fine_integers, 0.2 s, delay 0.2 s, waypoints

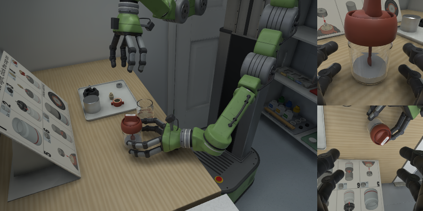R 585 -30 253, 28 19 -94, 7 97 22, 85, tips 18 -51 147, 18 50 147, -18 50 147, -18 -50 147. L 627 54 40, 55 -82 -14, -83 -56 0, 92, tips 19 54 146, 18 -54 147, -18 -54 147, -18 54 147. Base. Camera 962 533 571, -55 -61 -58, -74 68 -1
58457,-3014,25277,1484,28421,3009,8533,1842,-5095,14671,1842,5038,14697,-1842,5037,14697,-1842,-5036,14697,62652,5356,3980,17591,-9353,15325,9219,1874,5418,14636,1842,-5401,14659,-1842,-5415,14668,-1842,5416,14653,0,0,0

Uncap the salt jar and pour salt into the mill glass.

58398,-3045,25333,1458,28471,2907,8550,1842,-5102,14668,1842,5069,14695,-1842,5069,14695,-1842,-5069,14695,63324,4558,3739,17730,-9431,15245,9241,1871,5429,14635,1842,-5430,14656,-1842,-5437,14652,-1842,5439,14637,-41,9,-3
